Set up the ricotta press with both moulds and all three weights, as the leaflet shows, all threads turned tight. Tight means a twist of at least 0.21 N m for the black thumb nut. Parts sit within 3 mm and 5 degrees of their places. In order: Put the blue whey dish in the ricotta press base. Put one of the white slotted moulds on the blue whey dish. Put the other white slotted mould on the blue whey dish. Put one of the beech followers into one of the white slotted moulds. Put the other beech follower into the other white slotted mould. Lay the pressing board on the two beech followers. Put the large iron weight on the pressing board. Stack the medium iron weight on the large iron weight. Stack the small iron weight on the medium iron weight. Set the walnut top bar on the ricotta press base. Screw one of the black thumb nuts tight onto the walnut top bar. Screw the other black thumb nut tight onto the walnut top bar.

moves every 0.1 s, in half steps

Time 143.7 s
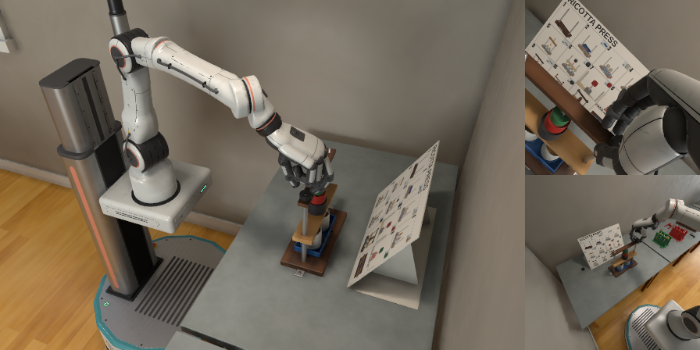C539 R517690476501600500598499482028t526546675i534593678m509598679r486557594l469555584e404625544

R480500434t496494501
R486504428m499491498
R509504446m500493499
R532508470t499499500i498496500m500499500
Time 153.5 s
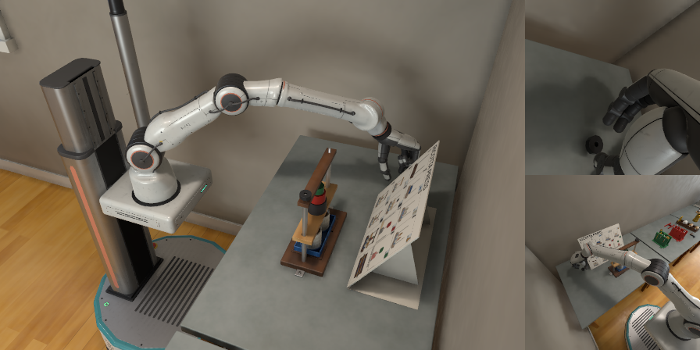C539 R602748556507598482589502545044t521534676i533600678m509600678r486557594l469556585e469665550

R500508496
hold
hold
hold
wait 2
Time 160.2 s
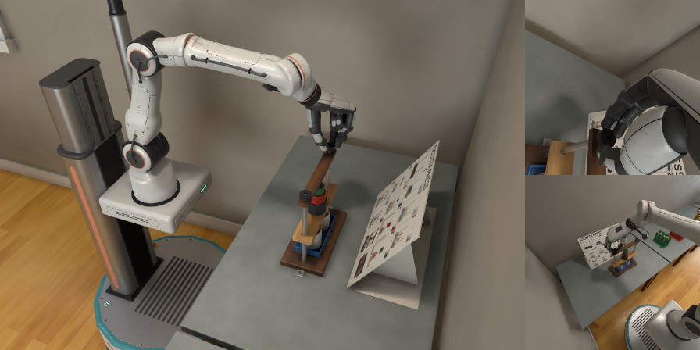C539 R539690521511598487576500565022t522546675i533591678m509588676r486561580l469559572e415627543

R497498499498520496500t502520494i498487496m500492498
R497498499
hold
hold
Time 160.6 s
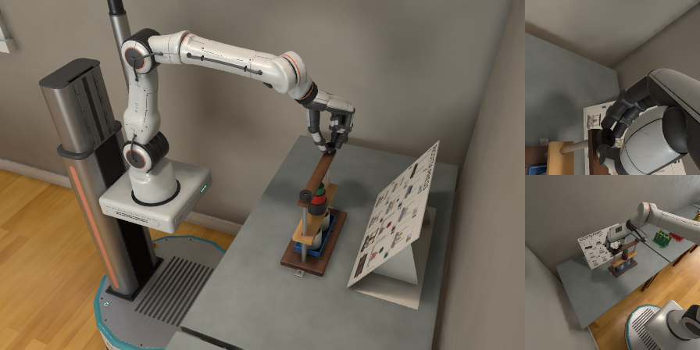C539 R539690521511598485581499558022t522546675i533591678m509589677r486561580l469559572e412626545

R498502501500514500500
R498506501500530500500t502517494i498488496
R498504501500536500500t502517495i499489497m500494498
R497504499500534500500t501512496i499492497m500496498
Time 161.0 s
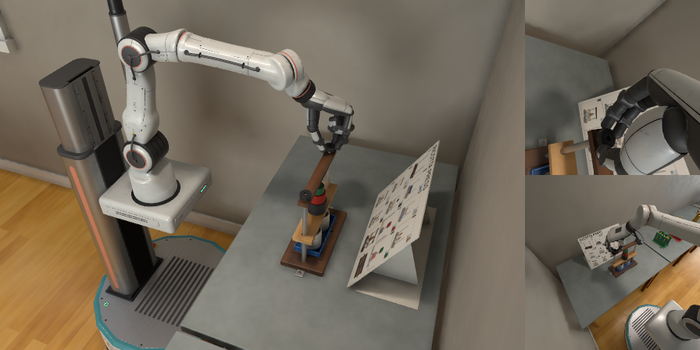C539 R539691521508598484591499542022t522546676i533590678m509588677r486561580l469559572e409625547

R497504499500522500500t500504499i500498499m500498499
Rt500499500i499501500m500501500
R497504499498500501500t500499500i499501500
Rt500499500i500502500m500502500
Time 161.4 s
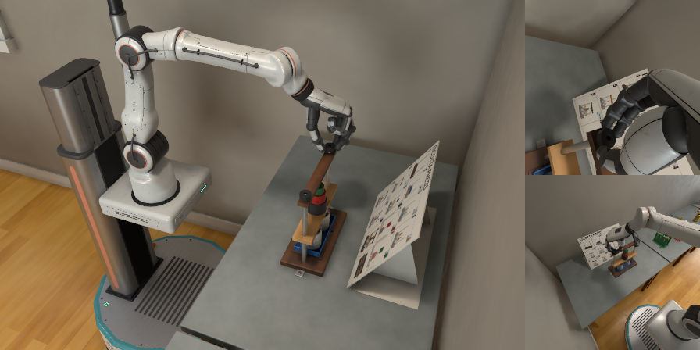C539 R539691521507598483594499533025t521544676i533592678m509590677r486561580l469559572e407625548

Rt500499500i500502500m500502500
R497500499t501499500
R501494497510500502500
R505490497519500506500
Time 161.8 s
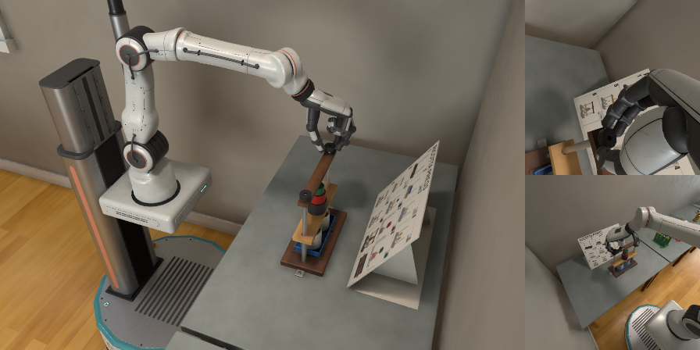C539 R539691521506599485594499533028t522543676i533594678m509592677r486561580l469559572e408625547

R512490496524500508500t500499500i500499500m500501500r500499501l500499501
R514490502522500509500
R505492527514500506500
R489494546t500505499
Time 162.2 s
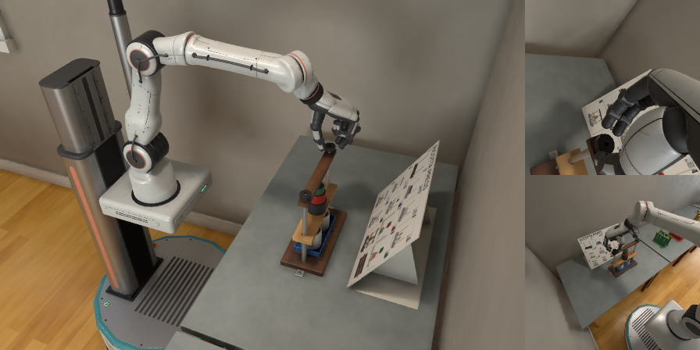C539 R541690522500600499594500534035t521536677i533593678m509592677r486560581l469558573e415627544

R470494533t502508499
R459496498r500500501l501500501
R475498463t500499500m500501500r500499503l501498505
R499498445502500499500r500498508l501499505
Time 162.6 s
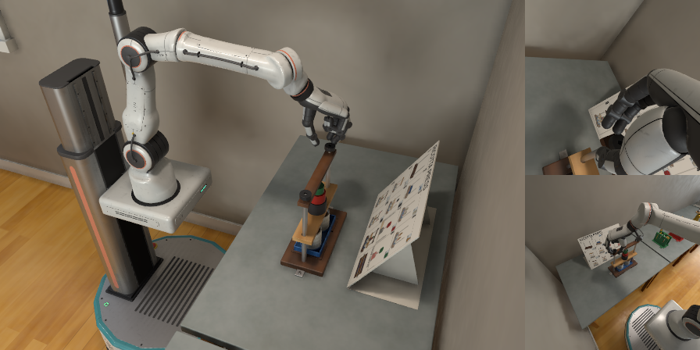C539 R535689525500600500594499534032t522543676i533593678m510599679r486559582l469558575e409626546

R515502432m499494499l500500504
R522504437t500499501m499490498r500500503l501500502
R533506463r500500502l501499502
R538504501i499494500m500499500r500500501
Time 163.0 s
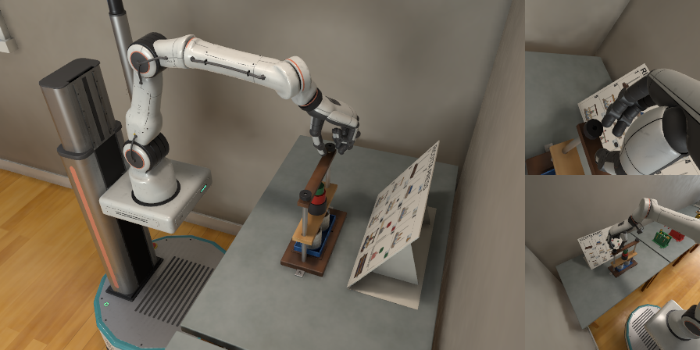C539 R541690514500600501594499534031t521540677i534594678m509592677r486558588l469557579e418628541

R522498536i500499500m500502500r500500502l500500502
R497498557t500499500r500500503l500500502
R478496563i500501500l500500502
R470498560r500500502l501500502
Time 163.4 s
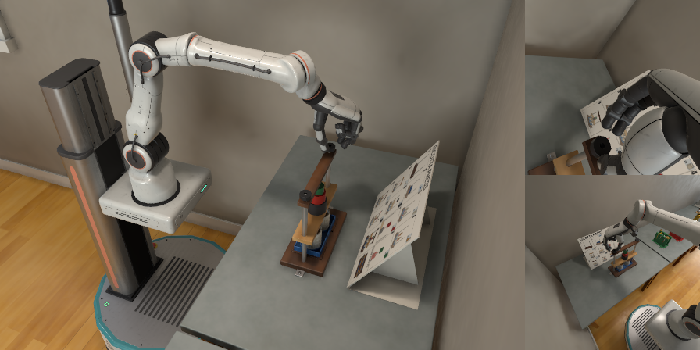C539 R542689523500600500594500534039t515533677i533593678m509593677r486558592l469556582e416627543

R463500532t508508499l501499502
R458500497
R474498462t500501500r500500501
R498498443t499499500
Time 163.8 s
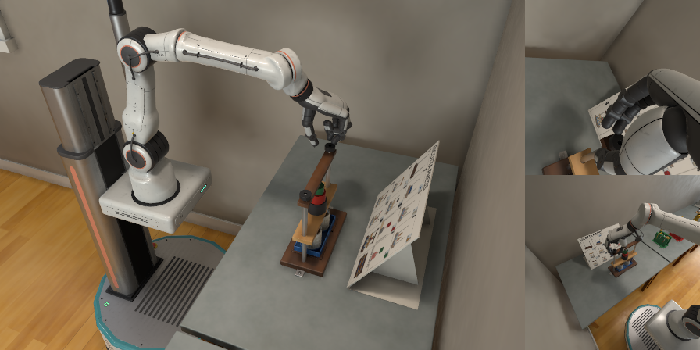C539 R535689525501600501594499534034t523540676i533593678m510599679r486558593l470555584e409626546

R517502431
R523504439m499491498
R534506465
R538504501i499494499m500499500
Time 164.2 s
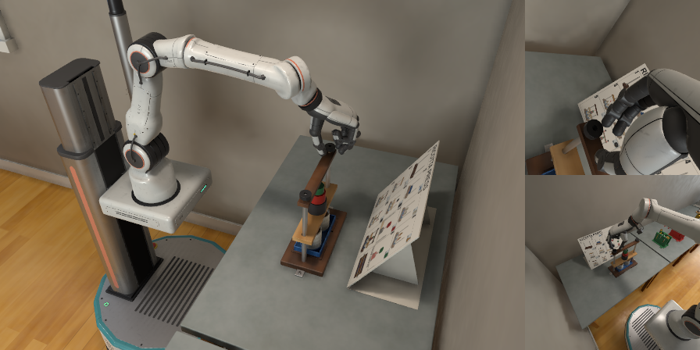C539 R541690514500600501594499534033t522539676i534594678m509592677r486558593l470555584e418628541

R522500536i500498499m500501500
R497498555i501500500
R477496561i500501500l500500501
R470498560
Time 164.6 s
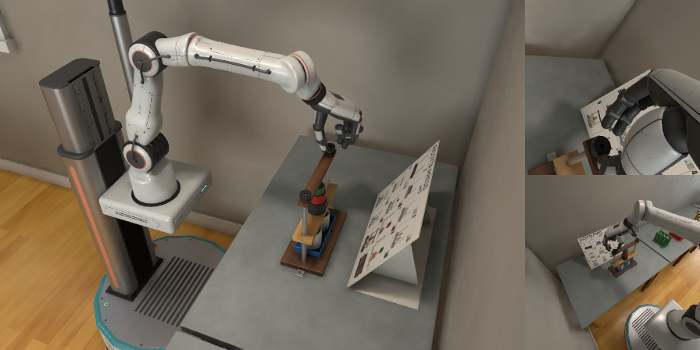C539 R543690521500600500594500533037t515534677i534593678m509593677r486558593l470555584e416627543

R463500532t507507499
R458500497t503504500
R474498462t500501500
R498498443
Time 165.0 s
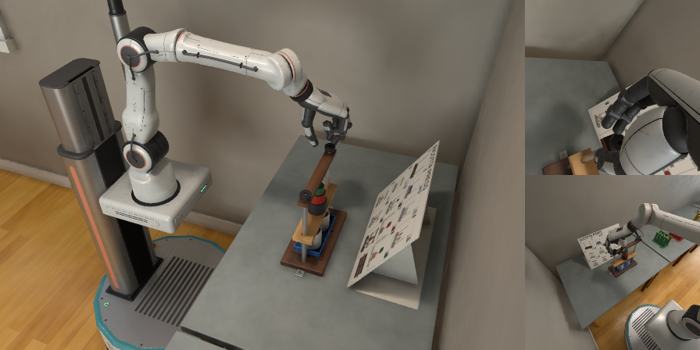C539 R535690526501600501594499533033t522540676i533593678m509597678r486558593l470555585e409626546

R517502431m499494499
R525504438m499490498
R534506465m500496499
R538504501i499495499m500499500
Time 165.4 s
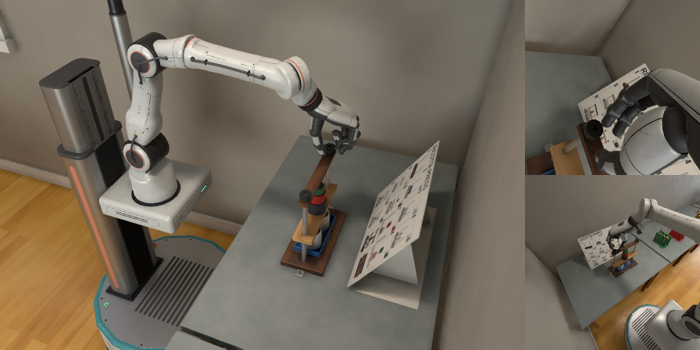C539 R541690514500600501594499534032t521540676i534594678m509592678r486558593l470555585e418628541

R522500534m500501500
R497498555i501500500
R478496563i500501500m500501500
R470498560
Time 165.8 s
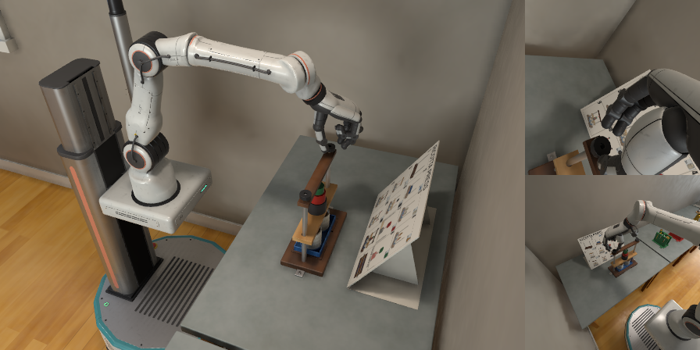C539 R542690523500600500594500533039t515533677i534593678m509593678r486558593l470555585e416627544

R463500532t508507499
R458500497
R474498462t501501500
R498498443t499500500
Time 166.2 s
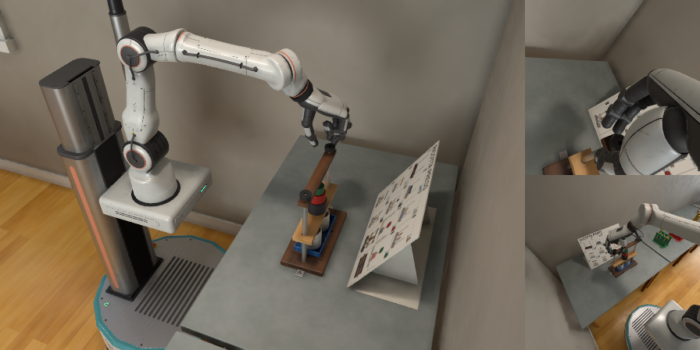C539 R535689525501600501594499534035t523540676i533594678m510599679r486558593l470555585e409626546

R517502431
R525504438m499490498
R534506465i499495499m500496499
R538504501i499494500m500499500
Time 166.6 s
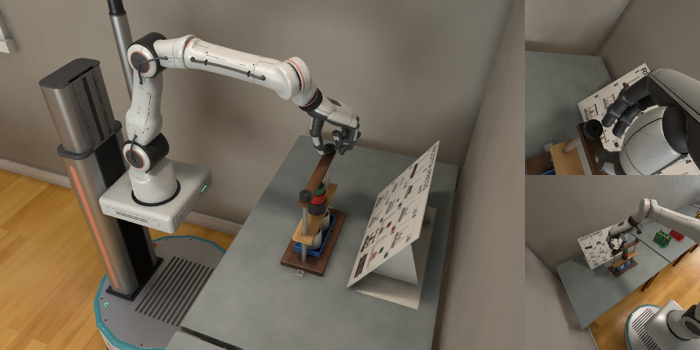C539 R540690514501600501594499534033t522540676i534596678m509593678r486558593l470555585e418628541

R521498537i500498500m500501500
R499498552i500500501
R491496536i500501500m500501500
R494498519
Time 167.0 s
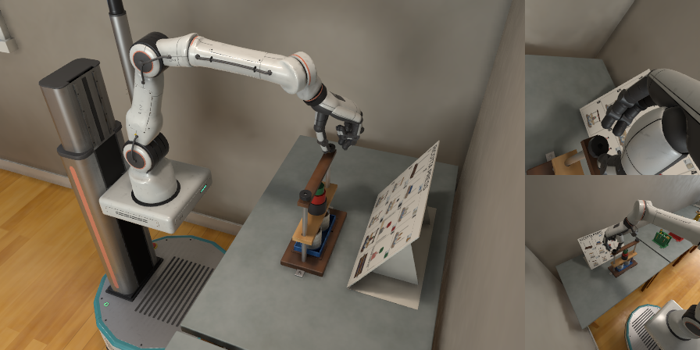C539 R543690521500600500594500534037t515535676i533593678m509593678r486558593l470555585e417628542

R499500507t508505500
Rt509507500
Rt510508500
Rt510510499
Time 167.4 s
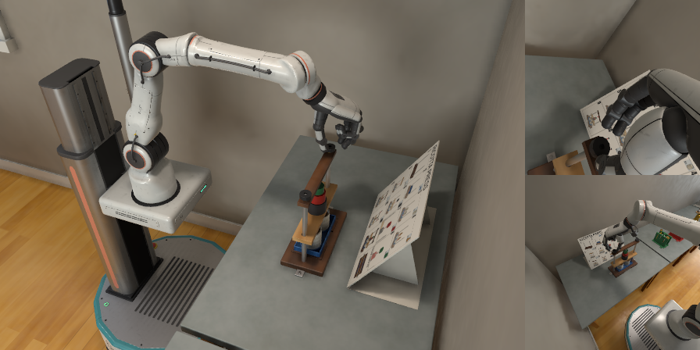C539 R543690521500600500594500534039t518533677i533593678m509593678r486558593l470555585e417628543

R496502513t509512499
R485502537t509513498
R471502546t507515498
R459502521t504513498
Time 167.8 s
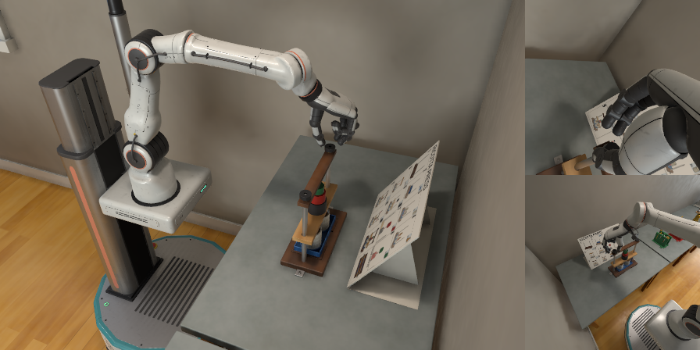C539 R540690526500600501594500534032t526540677i533593678m509593678r486558593l470555585e413626545

R461500484t497500500
R484498454t495494501
R505498439t495493501
R519502430m499493498
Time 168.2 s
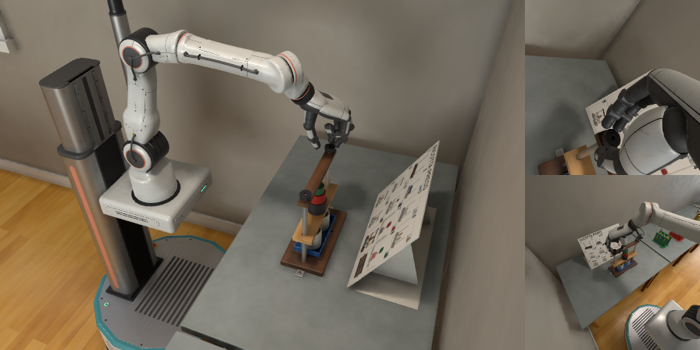C539 R536690522501600501594499534033t524543676i533593678m510601680r486558593l470555585e411626544

R527504446t498498500i500499500m499491498
R538506474i499494499m500498500
R536502509i499495499
R514498542i500499499m500502500
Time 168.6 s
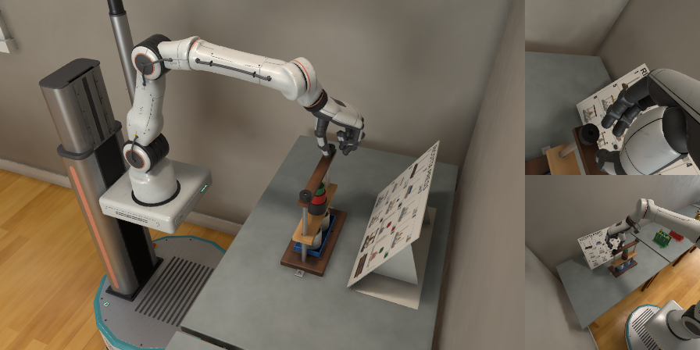C539 R544690515500600501594500534031t521540677i534593678m509593678r486558593l470555585e420629540

R489496559m500501500
R475496562i500501500
R467500555t508503500
R459502525t508507499
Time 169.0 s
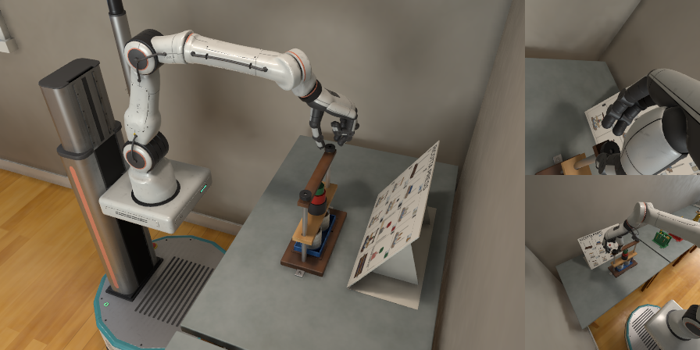C539 R540690527500600500594500533035t520537677i533594678m509594678r486558593l470555585e413626545

R461500484
R482496455t500501500
R505500439t499499500
R519504430m499492498
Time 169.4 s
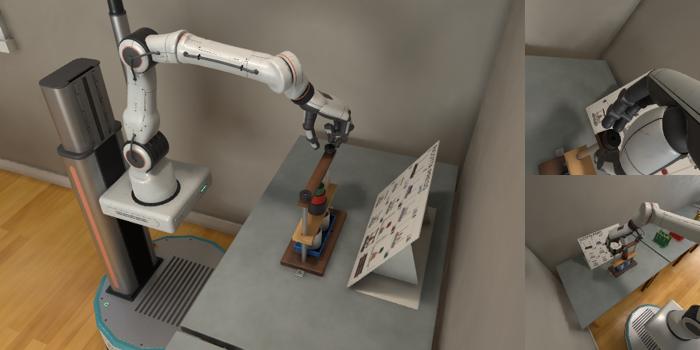C539 R536690521501600501594499534036t522540676i534594678m510601680r486558593l470555585e411626545

R528502444m499491497
R537504475t499500500i499494499m500497499
R535502512i499495499m500501500
R514498542i500499500
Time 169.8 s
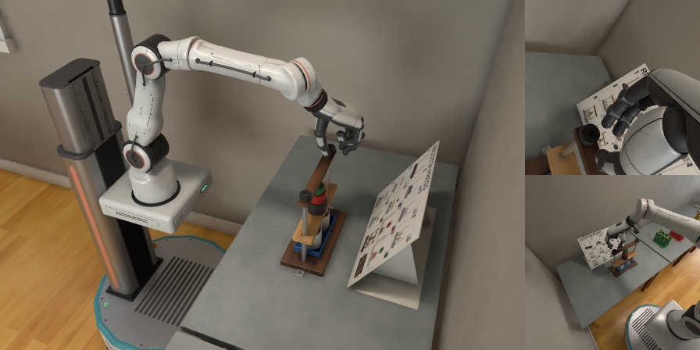C539 R544690515500600501594500534032t521539676i533593678m509592677r486558593l470555585e420629540

R491498558
R474496560
R467498555t507504500
R460500522t508508500
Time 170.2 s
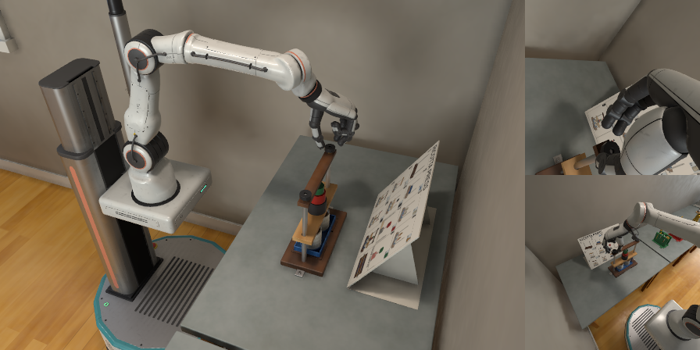C539 R540690527500600500594500533034t520537677i533593678m509594677r486558593l470555585e413626545

R459500485t502503500
R479498454
R506500441t499499500
R521504431t499499500m499492498
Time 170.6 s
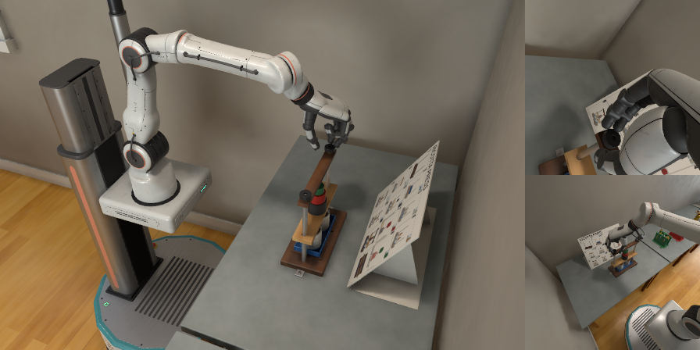C539 R536690521501600501594499534035t522540677i534594678m510600679r486558593l470555585e411626545

R528504444m499491498
R537506475m500497500
R535502512i499496500m500500501
R513498543i500499500
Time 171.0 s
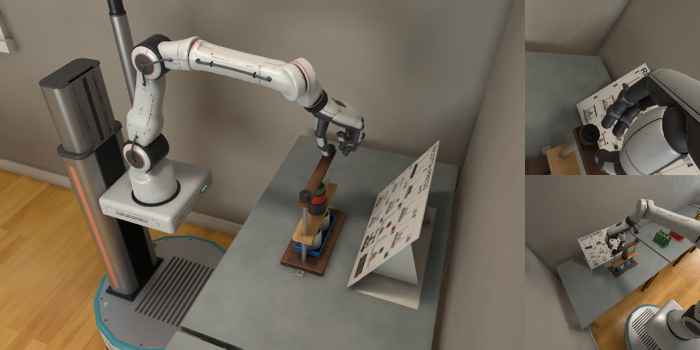C539 R544691515500600501594500534032t522540677i534593678m509592678r486558593l470555585e420629540

R493496548m500501500
R490496530i500501500
R497498513t506504500
Rt507507499
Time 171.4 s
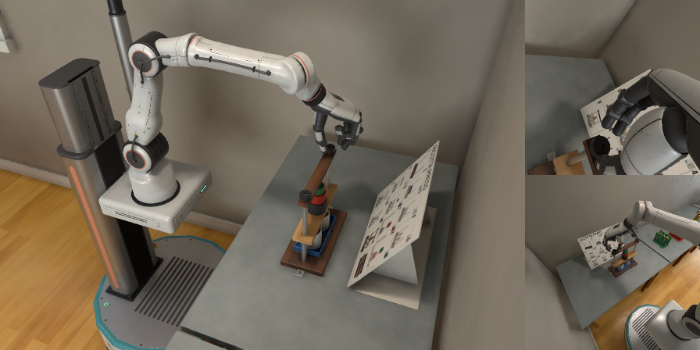C539 R543690521500600500594500534039t516533677i533593678m509593678r486558593l470555585e417628543

Rt508509499
R500500504t508510498
Rt508512498
R491500522t507514498
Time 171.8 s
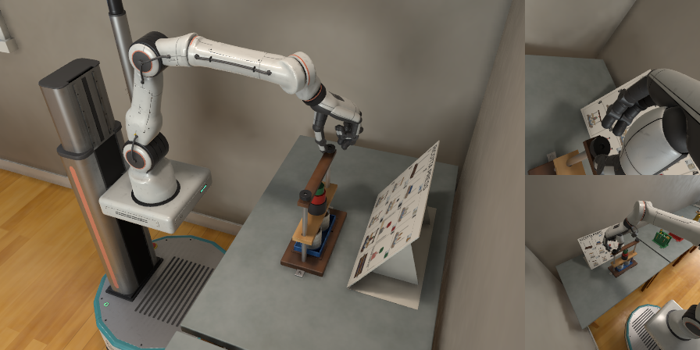C539 R543690521500600500594500534040t520532677i533594678m509593678r486558593l470555585e417628543

R480500546t507515498
R468500539t506516497
R456500506t502510498
R467498470t496496501
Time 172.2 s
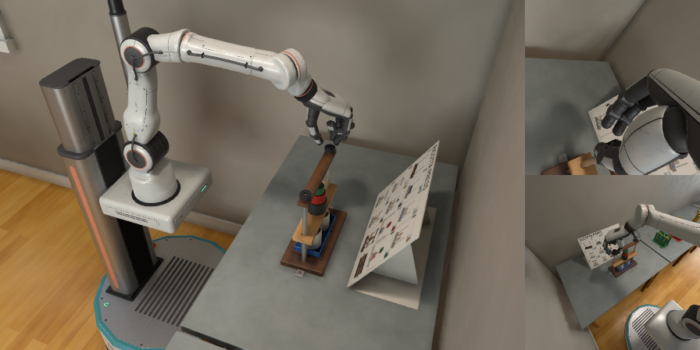C539 R536691527500600500594500533024t527548675i533594678m509593678r486558593l470555585e410626546

R492496448t495492502
R514500435
R521504431m499491498
R531506455t499498500m499493498
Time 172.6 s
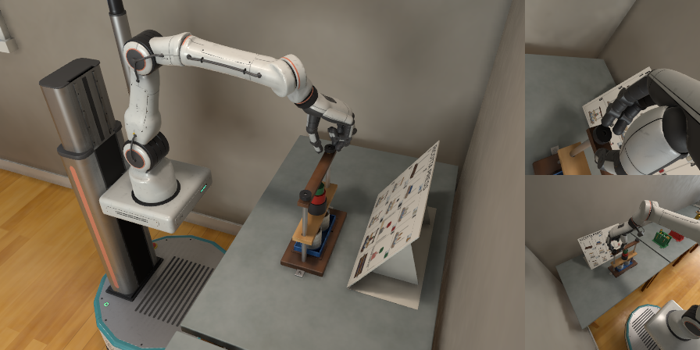C539 R538689517501600501594499534034t522540677i535598679m509594678r486558593l470555585e415627542

R540508486i499495499m500499500
R529502526m500501500
R505496549i500499500
R493496544
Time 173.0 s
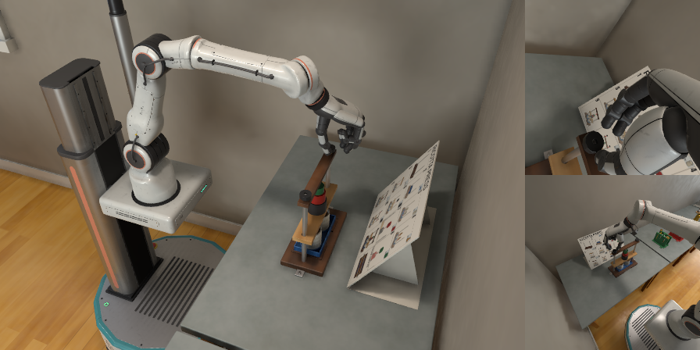C539 R544691519500600500594500534034t518538677i534593678m509593678r486558593l470555585e419628542

R494498523t504502500i500501500
R497500508t507504500
Rt510506500
Rt511507499
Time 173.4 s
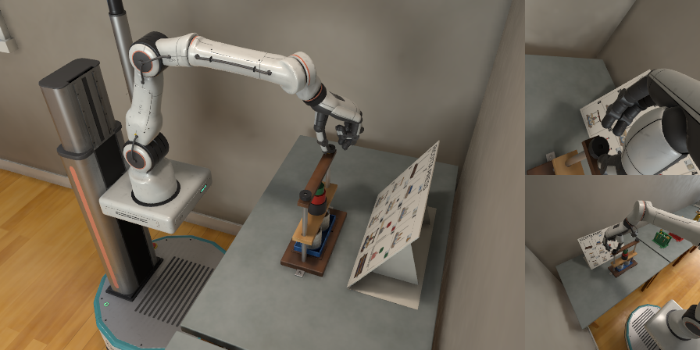C539 R543690521500600500594500534037t515535677i534594678m509593678r486558593l470555585e417628543

R487506502t512507499
R473512500i500499500m500499500
R475510499t506502500i500494500m500494500
R488504499t500499500i500489500m500489500
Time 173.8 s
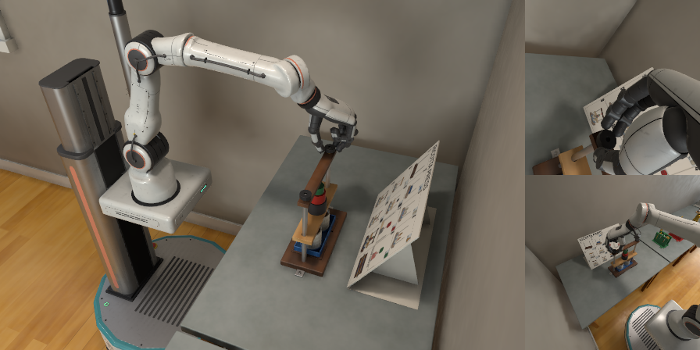C539 R539692521501600500594499534030t525540676i534592678m509592678r486558593l470555585e414627544

Rt497504499i500499499m500499499l500500499
R497500499t499513497i499497498m500497497r500500496l501501497
Rt501523494i498493497m500494496l501501496
Rt502523493i498490497m500491496r500500496l501501496
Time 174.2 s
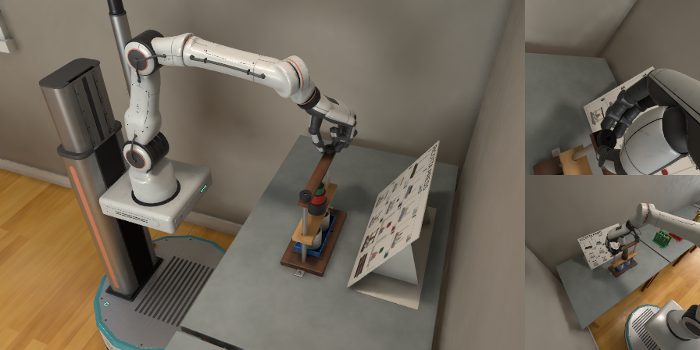C539 R539692521500600501594500533022t522545675i534589677m509588677r486558590l470556581e414627544

R497498499500518500500i498489497m499490497r500500496l501501496
R497498499500544500500t502521494i498488497r499500496
R497498499500556500500m499489496r499501496l500501497
R497498499497558499500t505521494r500501496l500501497
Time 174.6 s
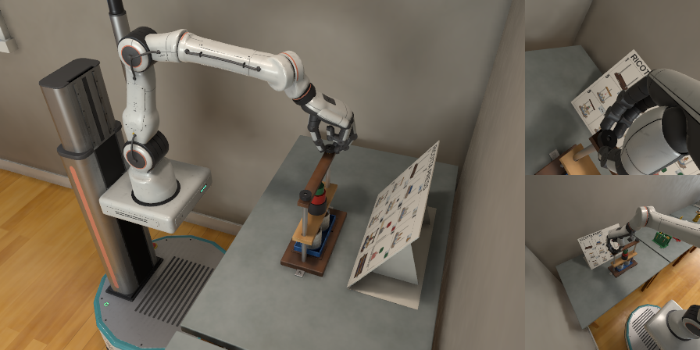C539 R539692521500600502600500502021t518545675i534588678m508588677r486558585l470558577e409626547

R497498499497556499500
R497498499498556501500r500501496l500501497
R496498497498552501500
R499498498497534499500t510521494r499501497l500501497
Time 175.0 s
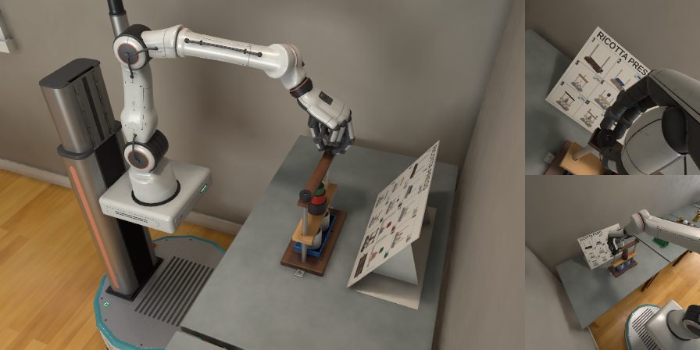C539 R539692521500600501593500464020t516546675i534588678m508587677r486559581l469559574e405625549

hold
Rt512522493i497489496m500491496r499502499
hold
R497498499500504500500
R497498499502518499500
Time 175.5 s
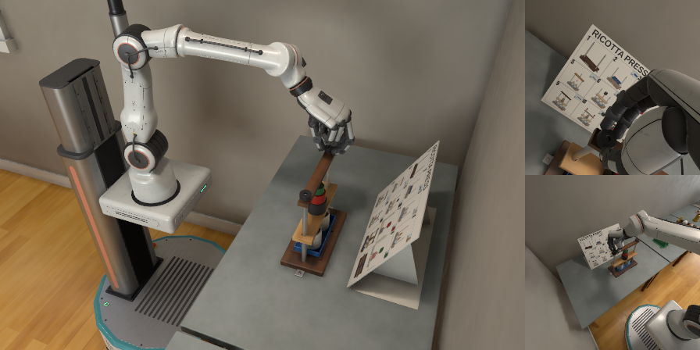C539 R539692521500600500593500462021t516545675i534588677m509587677r485560580l469559572e405625550

R497498499502532499500t513522493r500501499
R497498499501536502500
R499498498499534503500
R499498498498524501500t514522493i497488496m499490496
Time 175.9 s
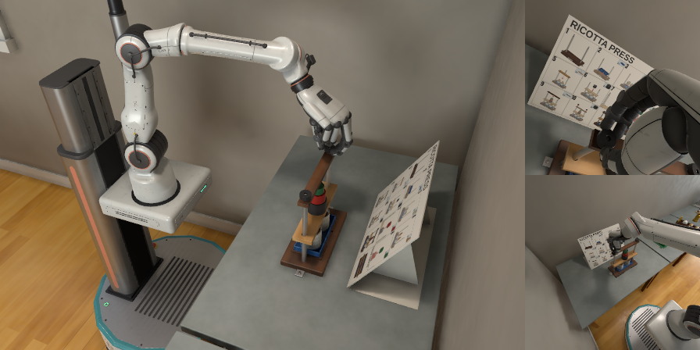C539 R539692521500600501581500441021t516545675i534588677m509587677r486561579l469559572e407625550

hold
R497498499
hold
R497498499500504500500
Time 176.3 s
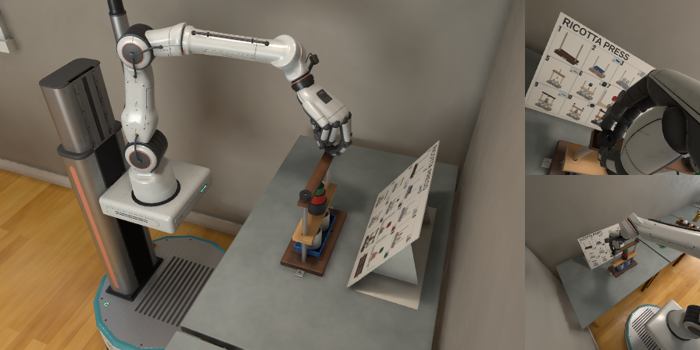C539 R539692521500600500579500438021t519545675i534588677m508587677r486561579l469559572e407625550

R497498499500518500500
R497498499500532500500
R496498497500536500500t513522493
R496498497500536500500
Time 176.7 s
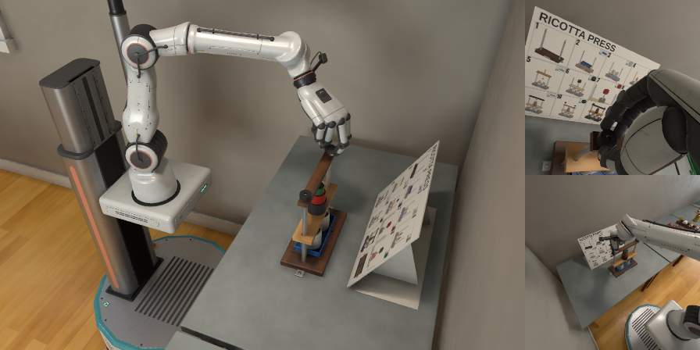C539 R539692521501600501564500423021t519545675i534589677m508587677r486561579l469559572e410625551

R496498497500524500500
R500498500t512523493i497487496m500493497
hold
hold
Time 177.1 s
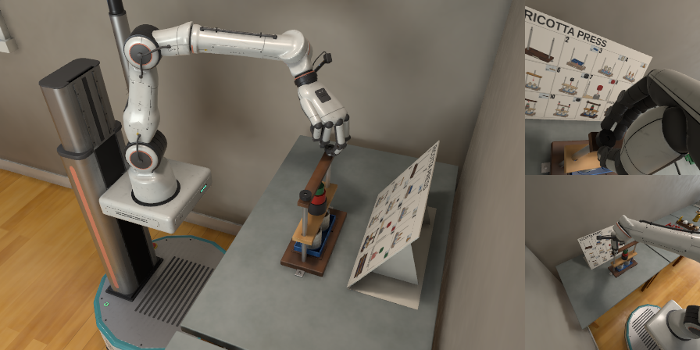C539 R539692521501600500558500419021t520545676i533589678m508585676r486561579l469559572e411626551

R500498500501516502500
R500498500500532500500
R500498500500538500500
R501498502500536500500t515524493m500494498
